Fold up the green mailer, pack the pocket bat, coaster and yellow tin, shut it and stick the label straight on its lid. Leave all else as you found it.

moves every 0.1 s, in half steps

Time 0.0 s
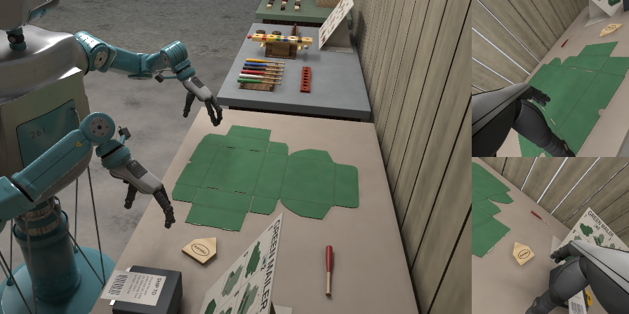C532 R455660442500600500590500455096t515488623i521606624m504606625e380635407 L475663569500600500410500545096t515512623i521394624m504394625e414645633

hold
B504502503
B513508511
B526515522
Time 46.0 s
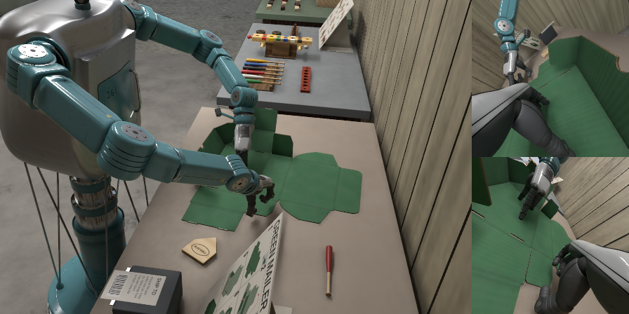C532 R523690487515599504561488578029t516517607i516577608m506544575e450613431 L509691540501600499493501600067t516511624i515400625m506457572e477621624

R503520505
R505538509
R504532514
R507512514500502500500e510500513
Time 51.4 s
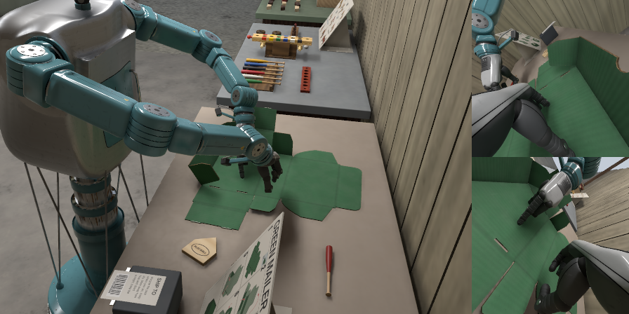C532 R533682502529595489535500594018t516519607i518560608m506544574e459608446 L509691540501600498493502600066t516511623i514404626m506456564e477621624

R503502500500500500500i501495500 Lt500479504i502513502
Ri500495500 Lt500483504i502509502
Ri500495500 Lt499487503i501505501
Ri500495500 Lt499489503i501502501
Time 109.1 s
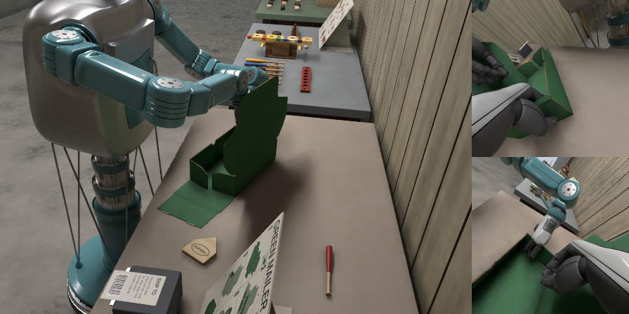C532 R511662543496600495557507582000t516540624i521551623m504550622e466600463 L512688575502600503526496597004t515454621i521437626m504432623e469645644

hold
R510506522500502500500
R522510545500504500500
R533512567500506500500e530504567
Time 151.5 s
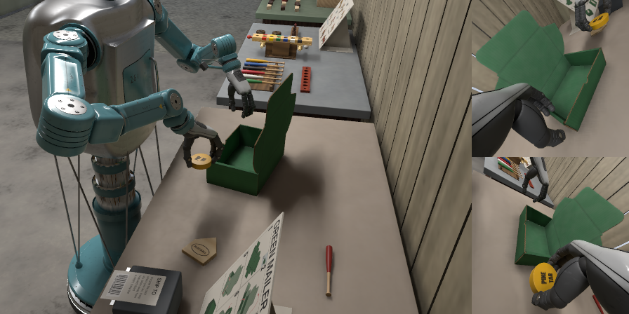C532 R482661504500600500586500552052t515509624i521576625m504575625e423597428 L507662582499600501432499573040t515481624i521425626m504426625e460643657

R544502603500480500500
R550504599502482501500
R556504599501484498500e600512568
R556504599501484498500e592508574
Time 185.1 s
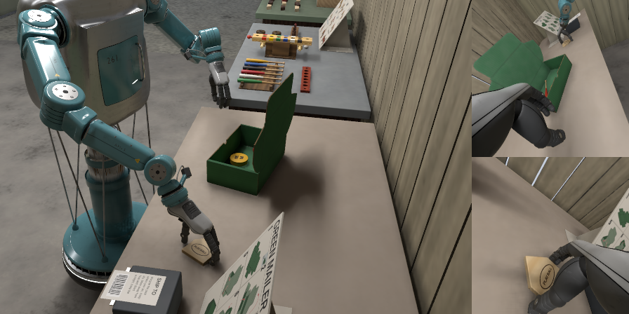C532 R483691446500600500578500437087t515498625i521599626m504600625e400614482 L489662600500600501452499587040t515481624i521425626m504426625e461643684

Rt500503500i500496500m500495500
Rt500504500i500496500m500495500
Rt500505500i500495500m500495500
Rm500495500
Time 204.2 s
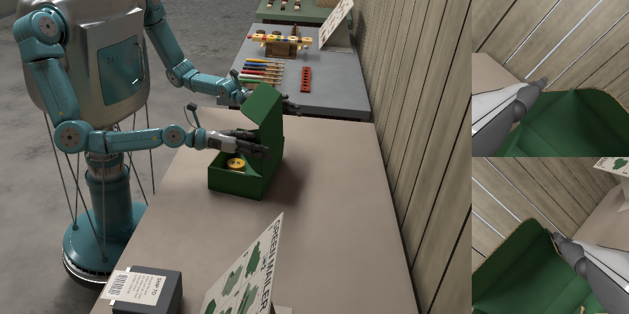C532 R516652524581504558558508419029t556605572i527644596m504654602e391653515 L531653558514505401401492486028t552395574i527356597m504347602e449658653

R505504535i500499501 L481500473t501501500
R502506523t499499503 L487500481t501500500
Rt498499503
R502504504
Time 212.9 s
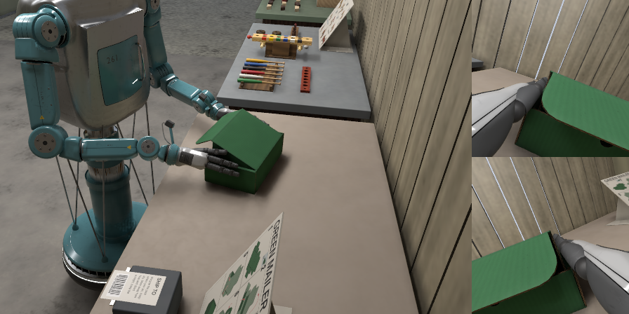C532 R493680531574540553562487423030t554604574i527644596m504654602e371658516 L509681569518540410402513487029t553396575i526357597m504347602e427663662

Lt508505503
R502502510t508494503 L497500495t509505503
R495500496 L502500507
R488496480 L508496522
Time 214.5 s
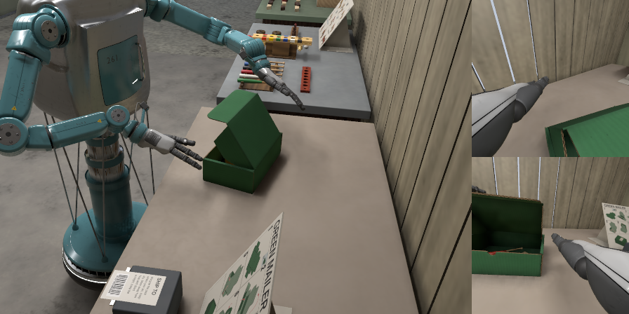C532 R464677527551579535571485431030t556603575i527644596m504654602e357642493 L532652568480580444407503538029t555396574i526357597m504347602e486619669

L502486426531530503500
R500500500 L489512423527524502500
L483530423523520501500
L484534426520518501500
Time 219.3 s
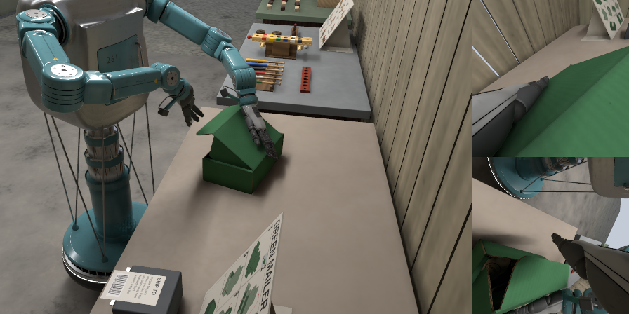C532 R486653546583556496472547584030t556603575i527644596m504654602e404601481 L512679548467592479422487562029t555396575i527356597m505347603e485623642

R511492512495488493500
R506496505
Lm498501501
hold
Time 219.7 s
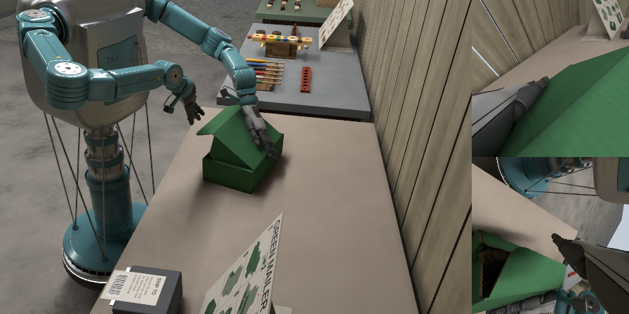C532 R487651548585553499469549581030t556603575i527644596m504654602e406600481 L512679548467592479422486562029t555396575i527356597m504347602e485623642

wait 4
R501502498
Li499502503
hold
Li499503503
Li499502502
R511506493 L497510503503500505500
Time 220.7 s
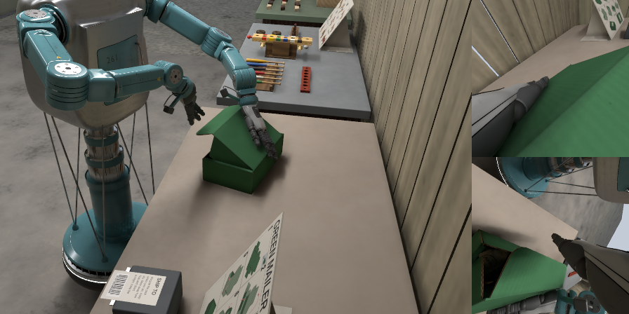C532 R488652548585553499470549582030t556603575i527644596m504654602e406600481 L512679548467592479422486562030t555396575i527356596m504347602e485623642

R528514485500504500500 L499512502i499503503
R539518481 L500514503505500507500m499501501
R538516482 L500516503
R534514484498500499500 L497516503m499501502
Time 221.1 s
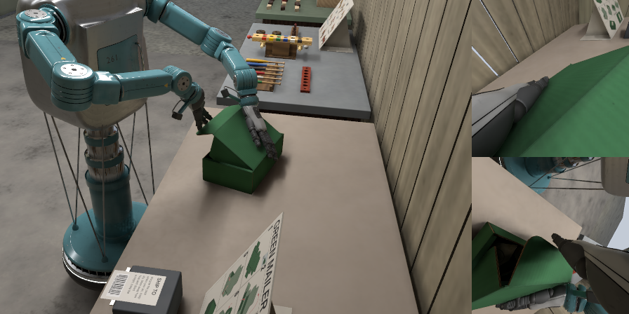C532 R495655544585553498471549582030t556603575i527644596m504654602e408602483 L513679548466592480423485562029t555396575i527357597m504347602e485623641

R530512486497502495500 Li498503504
R530510486495500491500 Lm499501502
R533506486494500485500t498500501
R534498484493500481500 Lm500502502
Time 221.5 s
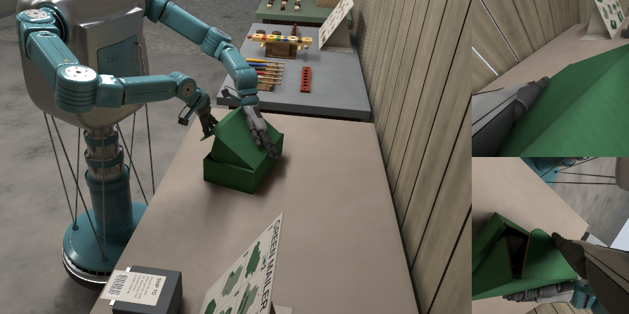C532 R500657541588547496475554580030t558604573i527644596m504654602e410604485 L513679548466592480423485561031t555396575i526356597m503345601e485623641

R538478482489500475500 Lt500500499m500501502
R541466482488500474500t498500503i499500500 L492518504500500506500
R537462484491502474500 L489522504t501500499m501502503
R530466489492502478500t495500504i499499500 Lt501500500i501504505m502503504
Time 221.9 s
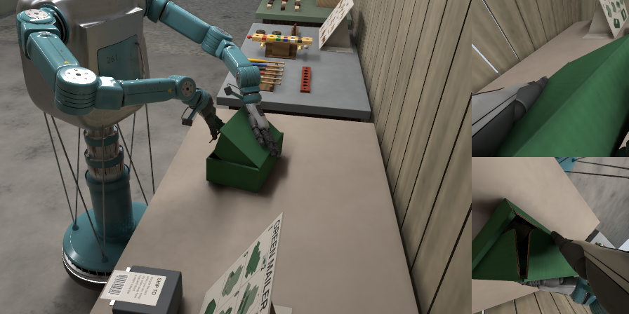C532 R505653539594532493484564575032t561603572i528645595m506656599e409605485 L514677548465592482422482560030t554395573i525356596m503345601e486622640

R523470491494502485500t492501504i498498502m497497503 Lt500500501m502504504
Rt493500504i498498502m497496504 Lt501500501i501504504m502505505
R517478496t493500505i497498502m496496505 Lt501501501i501503503m503504504
R515478497504502495500t492500504i497498502 Lt501501501i502503503m503501500
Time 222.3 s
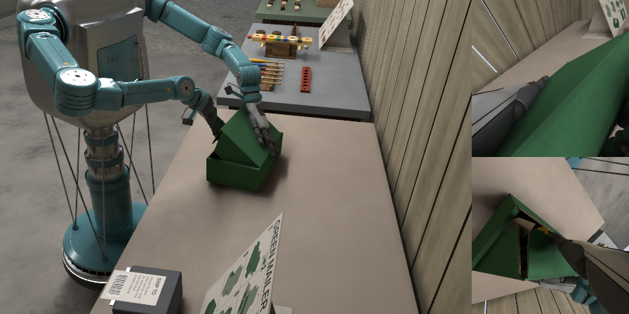C532 R506653538596528492486567573032t559603574i529645595m506655600e409606485 L514677548464592483422481560028t557396573i525356597m503349604e486621639

Rt491501504i496498502m496496504 Lt501501501i503504504m503499499
Ri496498501m496495505 Lt499501502m503499499
R515480497504502498500t491501503i496497501 Lm502499499
R522486495505502504500t490502503i496498500m495496505 Lm500499499
R530492492508502509500i497499499m495495505 Lm499499499
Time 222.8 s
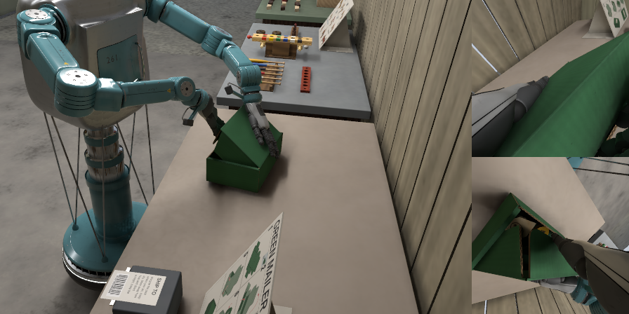C532 R507653538595529493485566573030t557603574i525642598m505654600e409606485 L514677548464592482422481560029t556396574i526357597m506348603e486621639

R533496491509502511500t490501504i499500498m495495506 Lt499500501i502503504
R531494494509502511500t490501504i502501500e525476513
R521490497t490501503 Lt498500501m499500500
R513486500t493501502 Li502503504
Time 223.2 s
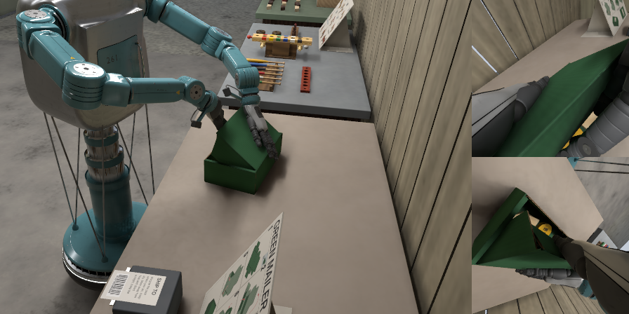C532 R511654536593535493482563575029t551604577i526644596m505653602e414602487 L513678548465592482422482560030t557397575i527356596m505346602e485622640

R506494500505502504500t497500501i501500501m495495505 Li501503504
Li501504504
Rt500500501 Lt498499500i500506507
Li500506506
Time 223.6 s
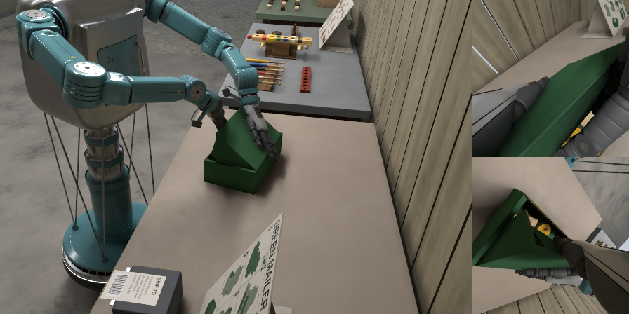C532 R511655536593537493481562576029t549604577i527644597m504652603e414602488 L513679548465592482422483560030t555396575i528356597m504346602e485622640

R500486503501498493500t502500499m495497503 L493522502497500500500i500504504
R491480511497494482500 L494522500494498498500t499500500
R484482513495492481500t500501498 L494522500494498492500
R485490508497496485500t503500498m497497503 L494520500492498488500
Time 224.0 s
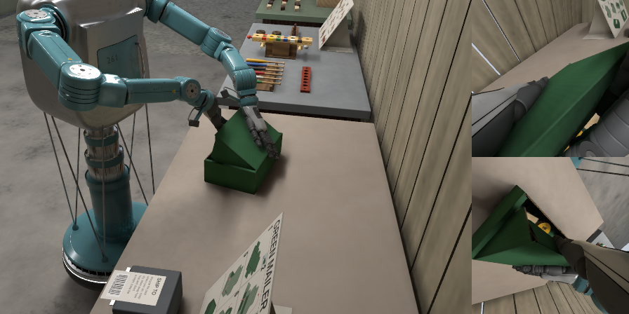C532 R509652538596528496484566573029t552604576i527644597m503653603e411603486 L513680548469593479421487560029t554396575i528357597m504346602e485624641

R488500505499500489500t504500498 L493518502492500485500t499499500
R491510505499500492500t504500498 L494518500490500481500t500499500i499503503
R491512505i499499501m498497503 L496520502491502477500t501500500
R491508505t502499500 L500524503493502471500i499502502e489522519
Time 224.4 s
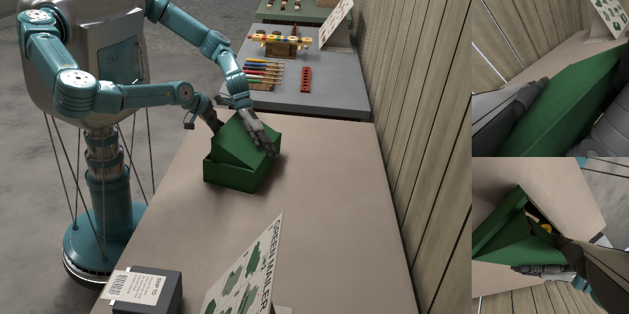C532 R506654539597523497487568572029t555604574i527644596m503653602e408607485 L513682548481595474420501560028t555396575i527359599m504347602e483627645

R488504505501502498500t500500501m499497503 L500524503494504469500t499500500
R486504504t501499501 L500522503494504469500t501500500
R489502504t499500501 L500518503496502476500
Rt498500501i499498502 L500514503497502485500
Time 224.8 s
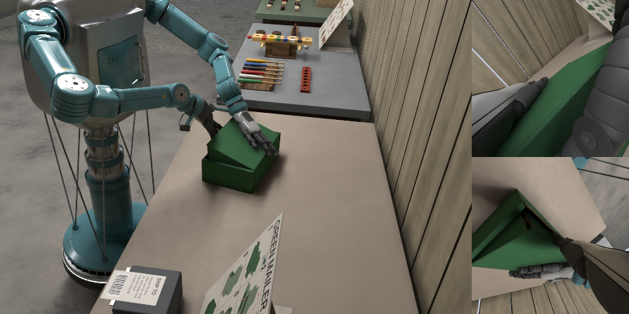C532 R503656540597522496487568572030t557604574i527644596m504653602e406610484 L515685548499596473423516562028t555396575i527359599m504347602e482631647

Rm499498503 L500512503498502490500i499500500
L500512503t501500500
Ri498499501 Li500499499
Ri498499502m499498502
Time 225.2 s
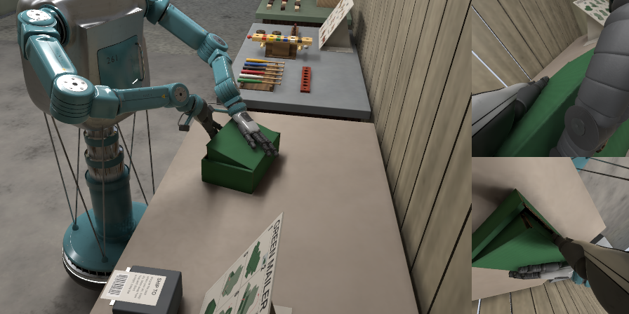C532 R503656540597522496487568572029t555604574i527643597m504653602e406610484 L515685548502596474425518563029t556396574i526359599m504347602e481631647

Rm499499501 Lt502501500i501498498
R500494497 Lt502501500
R477484481i498500500m499498502 Lt501500500
R452472460
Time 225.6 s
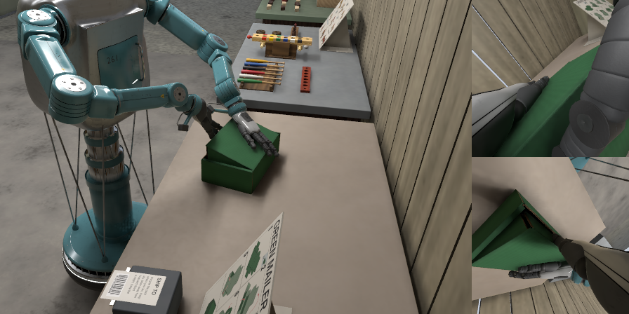C532 R502655539597522496487568572030t555604574i526644596m503653602e404609483 L515685548502596473424519563030t557396574i527357597m504347602e481631647

R434466442503504503500i499500500
R428470440508510506500t501500500i501499500m501501499 L502506501498500496500t501501500
R440484450513520513500i501500500 L507510504499500483500t500501500
R456500463517530520500 L510514503499502470500t499500500
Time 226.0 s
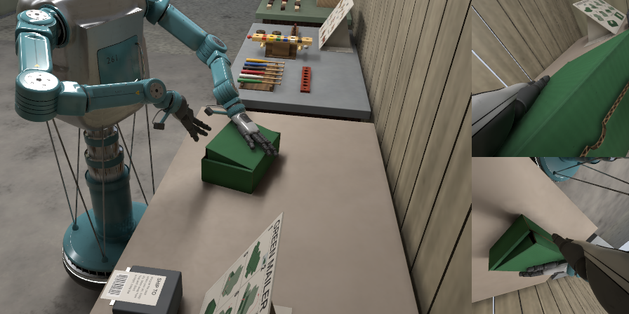C532 R488649527596527490490564576029t556604575i526643597m504653603e389604474 L515686548507596472426523563031t559397574i527357597m504347602e480633648

R465510473519536524500i501500500m500501499 L512518502498502465500
R467512477521538525500t501500500 L512518502497502466500t497499501
R467512480522540526500 L510516501495502472500
R466512485522540526500 L508514499494500476500
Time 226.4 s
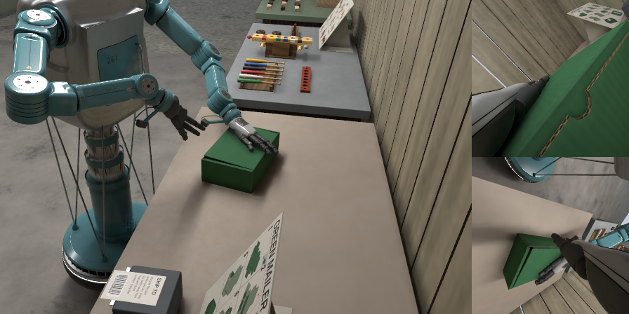C532 R480652522584546471502551586030t557603575i527643597m504654602e385605473 L518689548527591469434541563030t557396574i527357597m504347602e475639649

R466510487522542526500t497501500 L507512498493500481500t499501501
R465510489522542526500 L504510498494500485500t498501500
R465510492525542526500 L504508498t498500500
R465510495525542526500t501500500 L500506500t499500500
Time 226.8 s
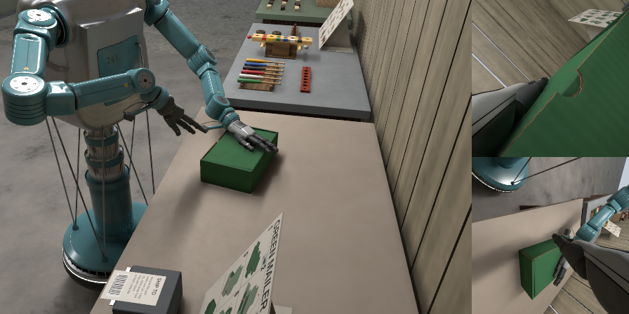C532 R472655519562566458521538590029t554604575i527643597m504654602e384606473 L519689548536587465438550561030t553396574i527357597m504347602e471643649

R466508497524542528500t501500500 L502498501503498503500t501500501
R466504500522542526500 L499490502505498507500t505502501e519482503
R466502503523542525500t501500500 L499480502505500507500
R466500506523542525500e501492498 L499474502503500505500t501500500
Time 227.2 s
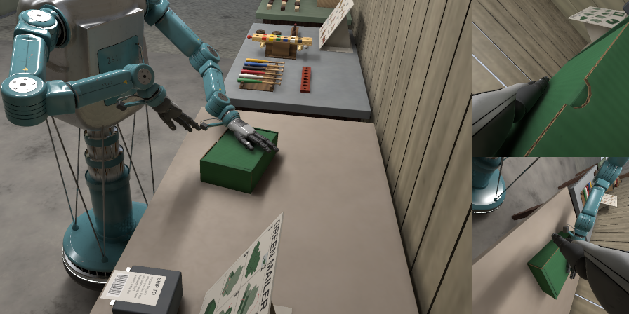C532 R463657519535583456542528586029t556604575i527643597m504654602e384606473 L519687548532589468436546562031t557397575i527357597m504347602e474640649

R466500506525542526500 L499474502502500504500
R470498508523542525500t497501500 L498476499
R472498508525544523500 L500486500
R475494511526544522500
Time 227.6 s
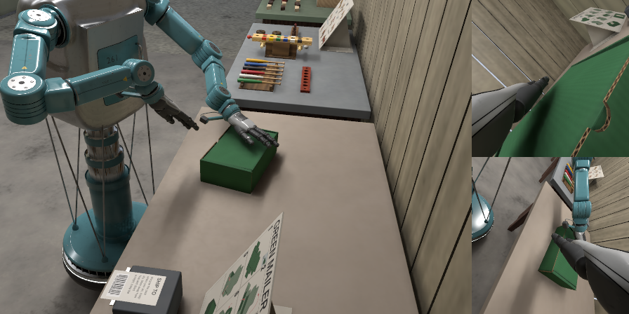C532 R456657521507594466563523575029t555604574i527643597m504654602e384606473 L518683548531590468435544562030t556397575i527357597m504347602e476638650

R478492510526544519500t501500500
R483492511524546515500
R491492511523548506500
R499492510523548498500t501500500
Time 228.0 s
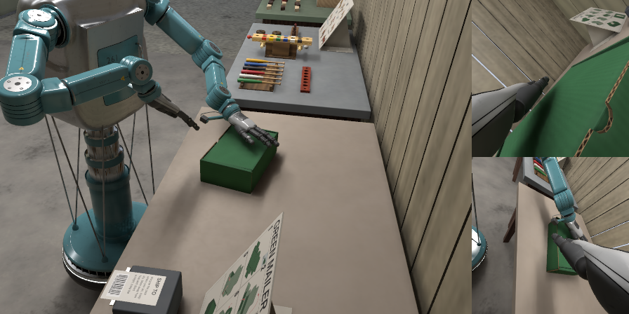C532 R451655524488598484582518554029t556604574i527643597m504654602e381606473 L518683548531590468435544562030t556397575i527357597m504347602e476638650

R512496505519546487500
R522498502515544479500
R526498503512540476500t497501500
R523498504508532481500
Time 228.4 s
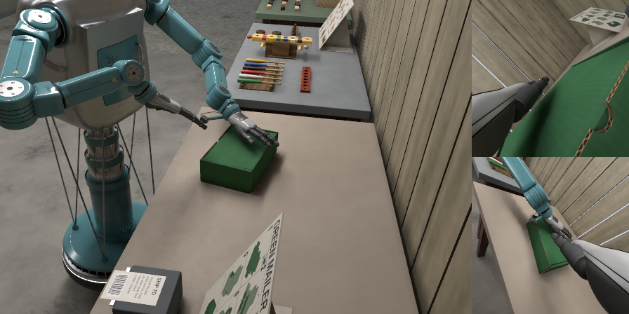C532 R455654525498600499596502526030t557604574i527643597m504654602e377609473 L518683548531590468435544562030t556397575i527357597m504347602e476638650

R516500503506522487500
R512502502502512491500t500500499
Rt502499500
hold
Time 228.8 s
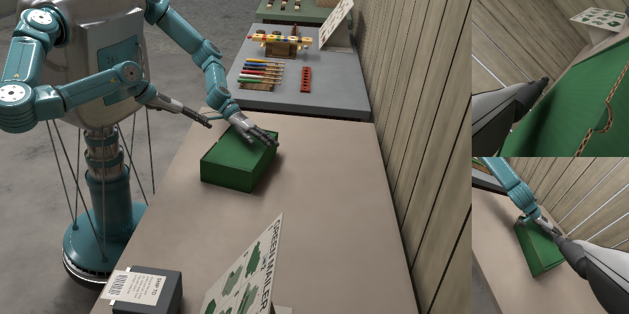C532 R458654526505600501599495516029t554604574i527643597m504654602e377611473 L518683548531590468435544562030t556397575i527357597m504347602e476638650

hold
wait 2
Rt510493504i499496505m500497502
Rt523468520i497488513m500489510
Rt515438538i496473522m500473518
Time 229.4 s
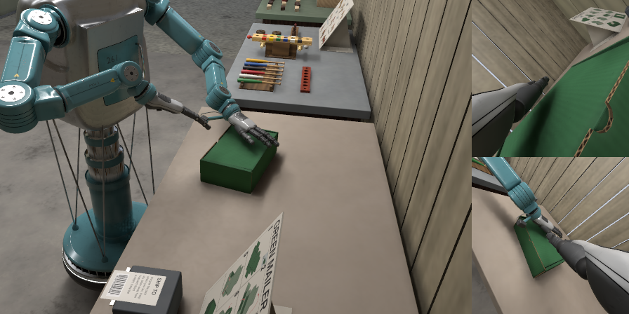C532 R458655526505600501599495516038t571589584i525637605m504647608e377611473 L518683548531590468435544562030t556397575i527357597m504347602e476638650

Rt482413546i496472520m500466517
Rt443411533m500464514
Rt445438514i498486506
Rt467468501
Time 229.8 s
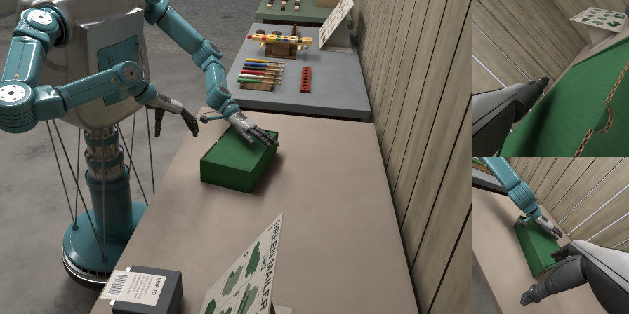C532 R458655526505600501599495516096t525496625i521606624m504608625e377611473 L518683548531590468435544562030t556397575i527357597m504347602e476638650

Rt490486497
R498500499501502498500t493501500i500498501m500496500 L500496503
R496500492501504490500t494510501i500494500m500491500 L493474515502502501500
R493500484500508479500t495512501i500491500m500488500 L487452528504508501500
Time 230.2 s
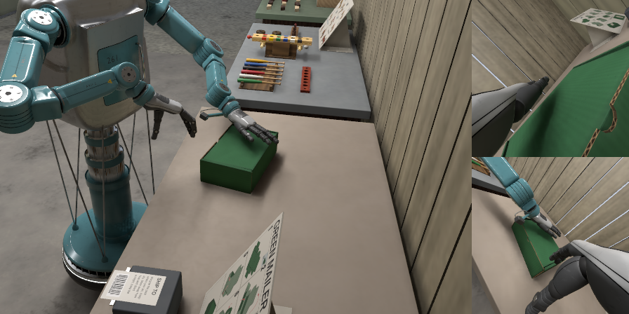C532 R458655525510599501599490514090t516495625i521598626m504601625e375611473 L518679550530590468436544563030t556397575i527357597m504347602e477637652

R487500478499510470500t498511500i500490499m500488500 L484452541510518503500
R485500477498510465500i500491500m500488500 L486466551515526507500
R487502476498510465500i500489500m500488500 L490476549516530509500
R488502477500510466500t500502498i500488500m500488500e441496502 L494480547516532509500
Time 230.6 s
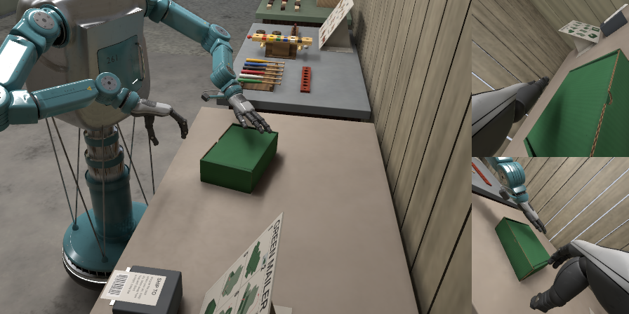C532 R456655520534594498594467507067t515504625i521585626m504586626e361612473 L515673560521594473448534578030t556397575i527357597m504347602e483627663

R489502475500512466500t500507500i500490500m500488500 L496482546518532510500
R488502477498512465500t500511500i500489500m500488500 L497482544518532510500
R487502476498510465500t500511500i500495500m500495500 L498480543518532510500
R488502474498510465500t500509500i500494500m500494500 L501480540518530510500e522416514
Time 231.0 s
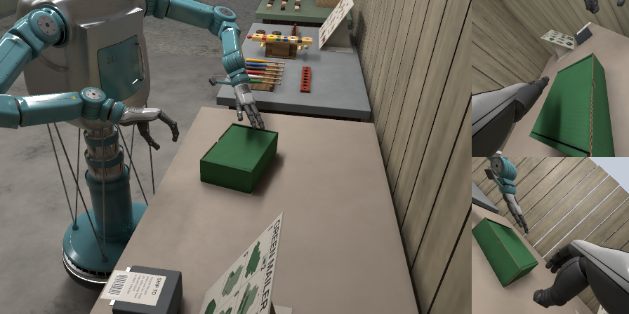C532 R454654515556583494583444500045t515514625i521574626m504575626e350612475 L514669570510598482466521592030t556397575i527357597m504347602e489611670

R489504475498512465500i500499500m500499500 L503480539516530509500e519420505
R491504477498512465500t500508499i500491499m500494499 L503480537516530509500
R491504477498510465500t500501500i500499500m500498500 L504482532516528509500
R489502475498510465500t500502500i500499500m500499500 L502484525515526507500
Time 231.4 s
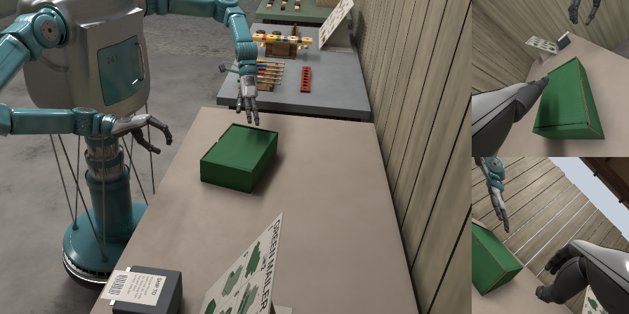C532 R453655509574567488567426495035t515520624i521569625m504571625e344616478 L514665578503600492485508599030t556397575i527357597m504347602e492598671

R490502478498510465500t500502500i500503500 L500490516509516505500
R491502479498510465500
R491502482499510470500t500502500 L497500500502502501500
R493502484499508476500 L498500499
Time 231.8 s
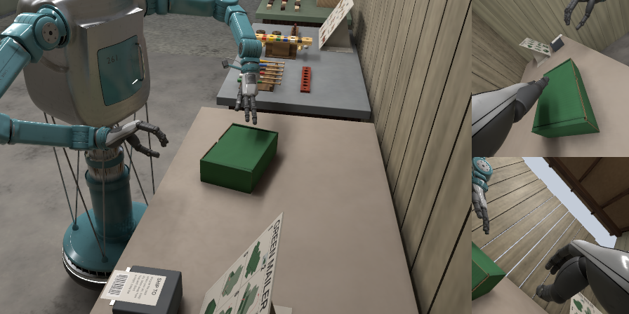C532 R451655505586548482547412491034t515522624i521571625m504571625e342621481 L514664579501600495490505599030t556397575i527357597m504347602e492597671

R496502489499506483500
R497502495498504490500
hold
R500500500501500498500
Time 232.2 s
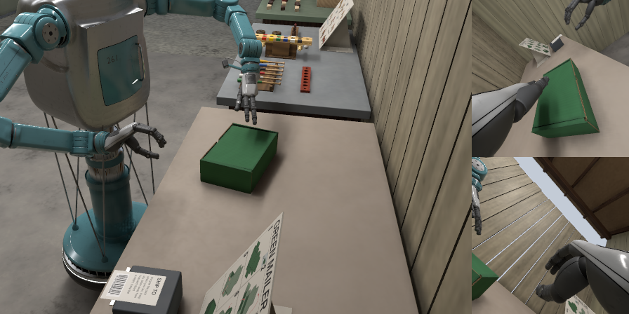C532 R450655504588542480541409491034t515522625i521571625m504571625e342624482 L514664579501600495490505599030t556397575i527357597m504347602e492597671

hold
hold
hold
B500495501
B501487502
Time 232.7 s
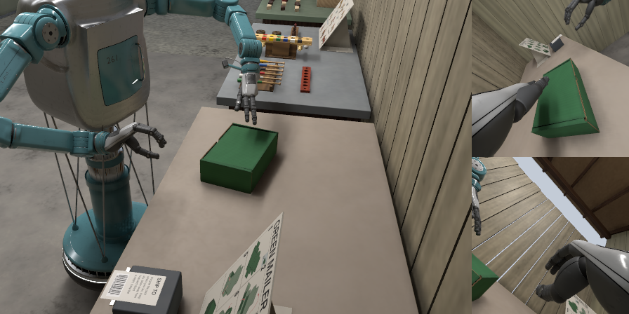C532 R451655503588542480541409491034t515522625i521571625m504571625e342624482 L514664579501600495490505599030t556397575i527357597m504347602e492597670

B502477503
B503468504
B504460505
B505453506
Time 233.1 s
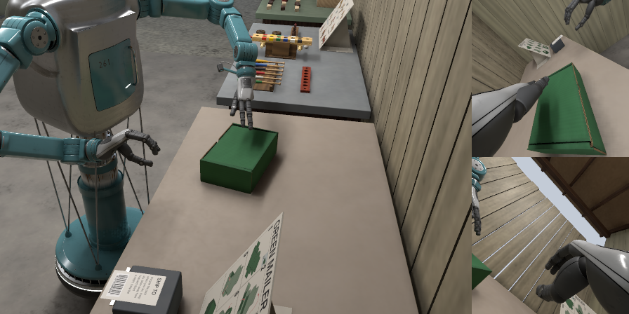C532 R447655492589542481541409491034t515522625i521571625m504571625e339624469 L509664568501600495489505599030t556397575i527357597m504347602e486597660

B505447506
B506442507
B506437508
B507434509
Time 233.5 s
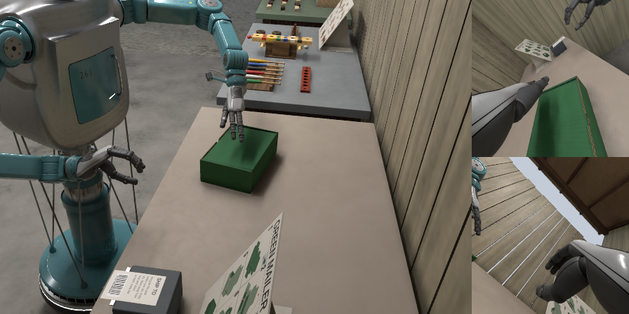C532 R441655469589542483542409492034t515522625i521571625m504571625e333624444 L501664547501600495487505599030t556397575i527357597m504347602e476597638

B507433509
B507432509
B506433508
B506435508
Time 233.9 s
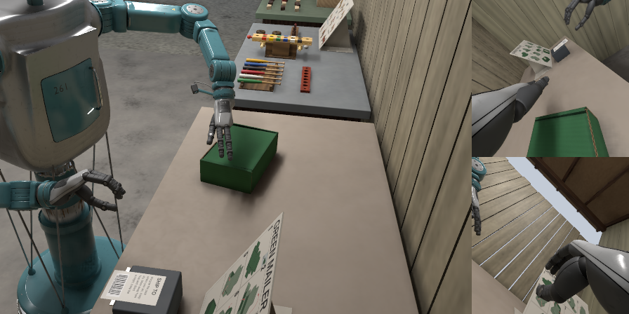C532 R434655443589542486542409493034t515522625i521571625m504571625e327624415 L493664522501600495484505599030t556397575i527357597m504347602e465597612

B506439508
B506444508
B505449507
B504456505
